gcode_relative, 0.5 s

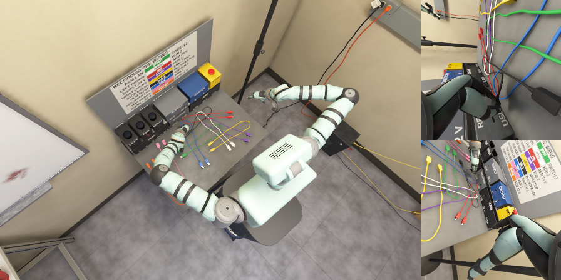R 431 -332 200, 15 -21 -97, 82 57 0, 61, tips 13 -11 103, 13 89 104, 5 37 63. L 600 96 45, 61 6 -79, -10 100 0, 4, tips 13 -28 104, 14 -52 105, 5 -38 53. Base. Camera 108 336 1304, 24 -25 -94, -61 -79 6

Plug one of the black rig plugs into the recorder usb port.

T1 G91 G1 X0.0 Y0.0 Z0.0 A0.0 B0.0 C0.0 S60.5
T2 G91 G1 X3.0 Y0.9 Z-2.7 A0.0 B0.0 C0.0 S0.0
T2 M100 (thumb) -1.0 8.1 2.1
T2 M100 (index) -1.9 -7.0 3.0
